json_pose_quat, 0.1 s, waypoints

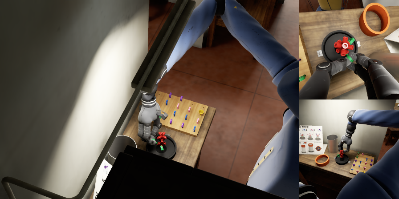R 609 51 59, -22 24 -95, 17 96 21, 0, tips 0 -4 175, 15 7 177, -15 4 175. Camera 110 1013 1655, 30 -56 -78, -87 -49 2
{"arm": {"position": [0.609, 0.051, 0.059], "rotation": [0.118, -0.072, -0.984, -0.114], "gripper": 0.000, "thumb": [0.000, -0.004, 0.175], "index": [0.015, 0.007, 0.177], "middle": [-0.015, 0.004, 0.175]}}

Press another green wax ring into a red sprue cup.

{"arm": {"position": [0.606, 0.048, 0.055], "thumb": [0.000, 0.018, 0.161], "index": [0.015, -0.013, 0.167], "middle": [-0.015, -0.011, 0.168]}}
